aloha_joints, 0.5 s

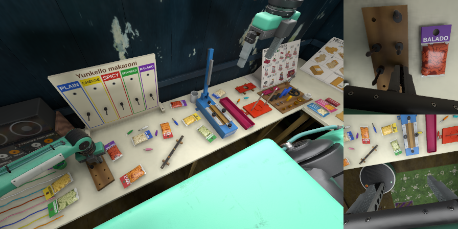R joints 14 111 7 119 119 -97 30, 394 -443 520, 0 0 -100, 1 -100 0, 110. L joints 59 39 -89 99 62 -76 -117, 536 188 42, 0 0 -100, -1 -100 0, 5. Torso joints 701. Base. Camera 135 -22 747, 57 -28 -78, -43 -90 1
[1.032, 0.687, -1.554, 1.725, 1.088, -1.328, -2.050, 0.05, 0.238, 1.946, 0.127, 2.085, 2.078, -1.690, 0.518, 1.00, 0.701, 0.000, 0.000, 0.000]

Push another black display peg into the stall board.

[1.087, 0.704, -1.550, 1.790, 1.118, -1.373, -2.016, 0.00, 0.241, 1.945, 0.126, 2.085, 2.079, -1.691, 0.518, 1.00, 0.701, 0.000, 0.000, 0.000]
